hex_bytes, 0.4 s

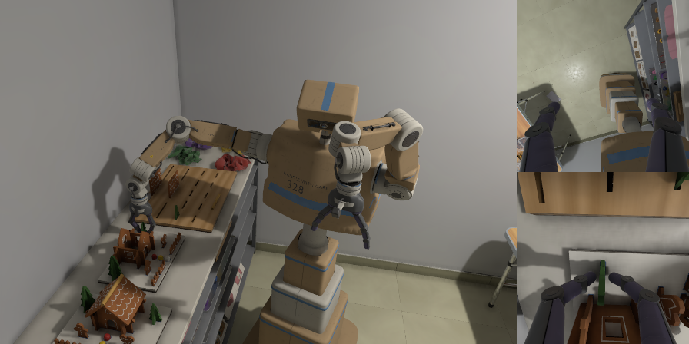R -439 1055 1268, -2 100 0, 98 2 -19, 18, tips 0 -18 145, 0 16 146. L 242 694 834, 0 100 0, -88 0 47, 126, tips 0 75 146, 0 -74 147. Base. Camera 1094, 2 51 86, 100 -3 0

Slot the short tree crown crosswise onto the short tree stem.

7FD7F97E9800800800D7480081180C800800800800800800800800800000800800800800800800800800800
